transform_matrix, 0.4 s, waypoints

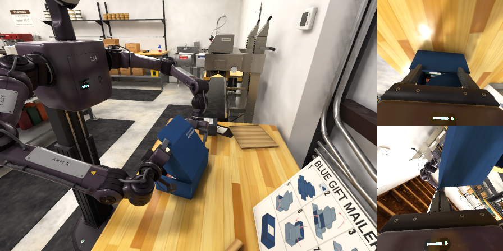R 535 -99 228, -14 98 10, -59 0 -80, 2. L 566 135 91, 0 -43 -90, 100 1 0, 90. Base. Camera 817 -598 596, -32 83 -46, 94 35 0
right matrix: 0.791 -0.595 -0.141 0.535 0.176 0.000 0.984 -0.099 -0.586 -0.804 0.105 0.228; gripper: 0.002
left matrix: -0.006 1.000 0.001 0.566 0.904 0.006 -0.427 0.135 -0.427 -0.001 -0.904 0.091; gripper: 0.090
base: 0.000 0.000 0.000

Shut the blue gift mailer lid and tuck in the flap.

right matrix: 0.936 -0.311 -0.167 0.522 0.176 0.001 0.984 -0.099 -0.306 -0.951 0.056 0.214; gripper: 0.000
left matrix: -0.004 1.000 0.000 0.565 0.907 0.004 -0.422 0.135 -0.422 -0.002 -0.907 0.088
